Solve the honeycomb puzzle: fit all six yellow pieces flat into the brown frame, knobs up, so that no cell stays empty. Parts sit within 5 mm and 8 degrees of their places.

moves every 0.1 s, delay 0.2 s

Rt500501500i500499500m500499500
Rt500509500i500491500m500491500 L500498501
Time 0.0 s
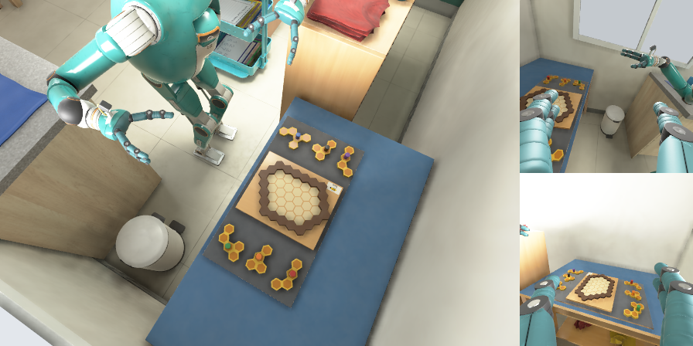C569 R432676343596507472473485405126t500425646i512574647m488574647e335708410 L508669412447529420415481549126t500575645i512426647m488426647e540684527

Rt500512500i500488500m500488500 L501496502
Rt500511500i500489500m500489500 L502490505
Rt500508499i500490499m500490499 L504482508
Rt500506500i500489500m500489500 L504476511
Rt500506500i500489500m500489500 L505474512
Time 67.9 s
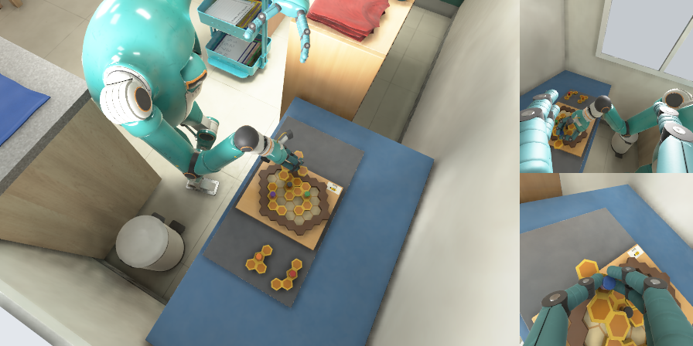C569 R530731348568573506541469414006t500488645i512509644m488514646e441745349 L512644388466528410406481529126t500575645i512426647m488426647e516671499

R498500482500481500500
R498500482500481499500e499490473
R498500482499481499500e495486465
R497500482499481500500e495483464
R497500483500481500500e496480465
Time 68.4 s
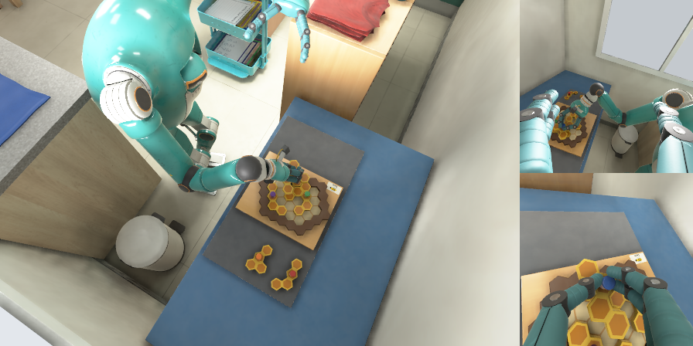C569 R529731339562573530569468435006t500488645i512508644m488514647e440740335 L512644388466528410406481529126t500575645i512426647m488426647e516671499

R498500483500481500500e499480469
R499500482500482500500e503480474
R499500483500481499500e503478474
R498500483500481499500e504476475
R498501482500481500500e506474477
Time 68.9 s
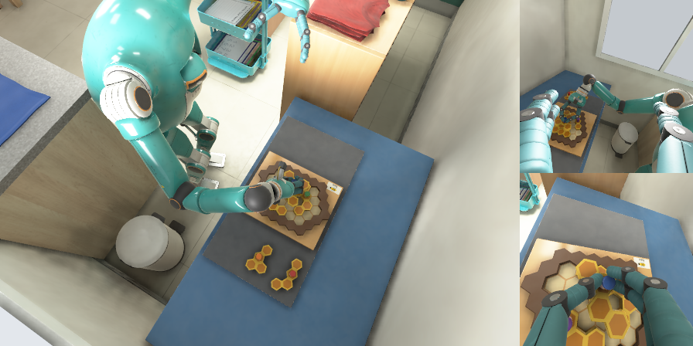C569 R527731329547573549587468464006t500488645i512508644m488514647e439730317 L512644388466528410406481529126t500575645i512426647m488426647e516671499

R499501483500481500500e509473481
R499502483499482499500e510472483
R498503484499482499500e511472486
R498503485499484500500e513474490
R499503489500488500500e511481494
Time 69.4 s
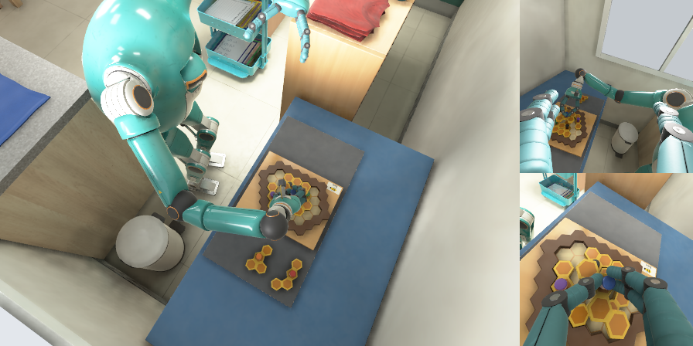C569 R526732320528573563594466497006t500488645i512508644m488514647e442715305 L512644388466528410406481529126t500575645i512426647m488426647e516671499

R499503494500493500500e507488496
R500502497500497500500e502493497
Re500495497
R500501500
hold
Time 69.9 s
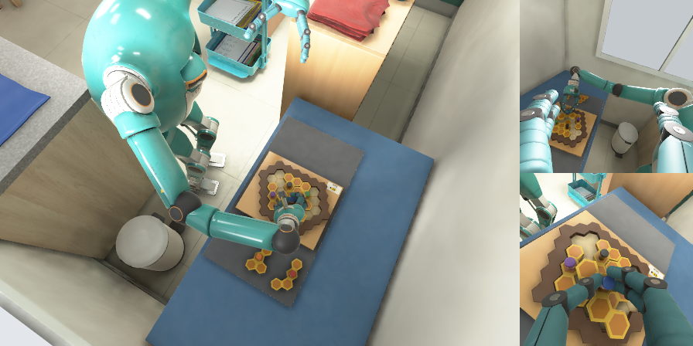C569 R525733315515573567593466515006t500488645i512508644m488514647e447706302 L512644388466528410406481529126t500575645i512426647m488426647e516671499

hold
hold
R500501500499499500500
R500503500498499500500
R500505500498499501500
R500506500498499501500
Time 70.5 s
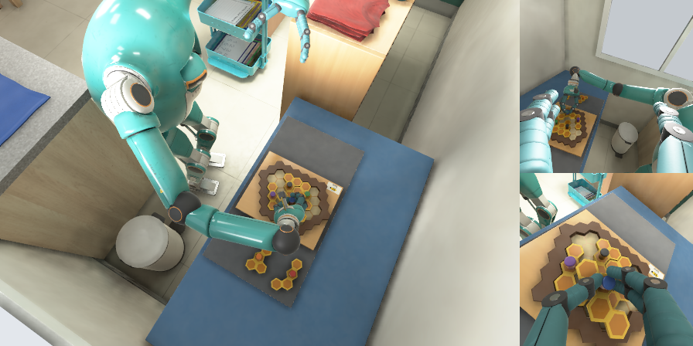C569 R525734315515573567593466516006t500488645i512508644m488514647e447706301 L512644388466528410406481530126t500575645i512426647m488426647e516671499

R500505500497499500500
R499505500497499500500
R499506500498499501500
R500506500
R500505500
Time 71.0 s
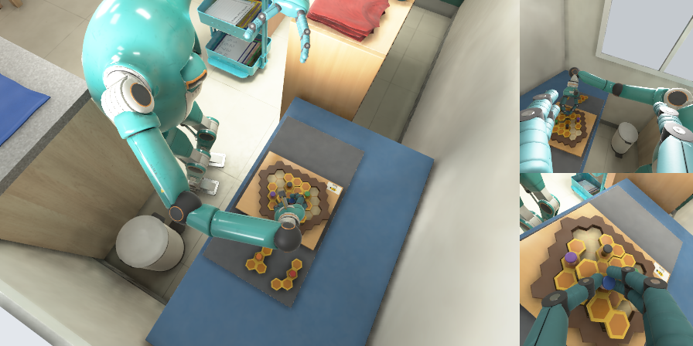C569 R525737315513576563593468519006t500488645i512508644m488514647e447706301 L512644388466528410406481529126t500575645i512426647m488426647e516671499

R500505500499500500500
R500506500
R500505500499500500500
R500504500
R500504500
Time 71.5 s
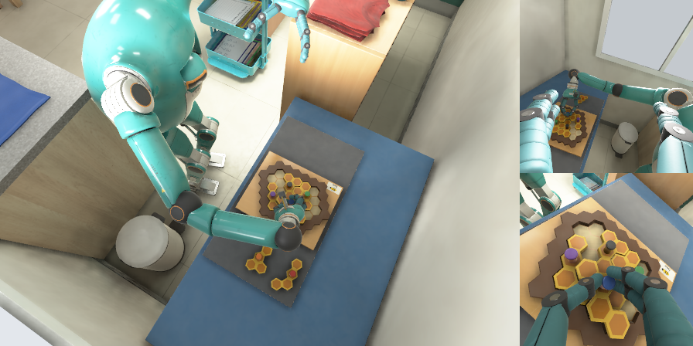C569 R525740315512577562593469520006t500488645i512508644m488514647e447707302 L512644388466528410406481529126t500575645i512426647m488426647e516671499

R500505500
R500505500
R500505500
R500505500
R500504500
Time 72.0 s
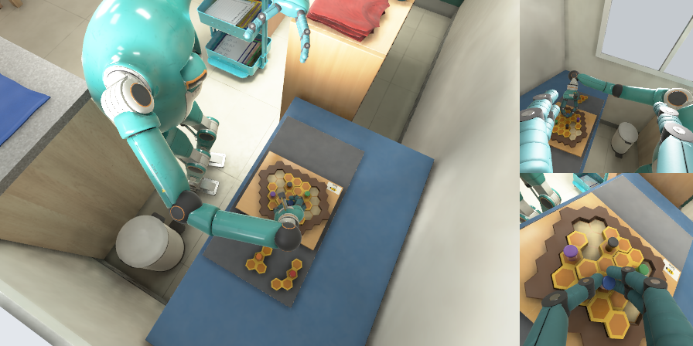C569 R525743315512578562593469520006t500488645i512508644m488514647e447708302 L512644388466528410406481529126t500575645i512426647m488426647e516671499

R500503499
Rt500506498i500500501m500490496
R500501500i500499500m500489495
Rt500508497i500498499m500488495
Ri500497499
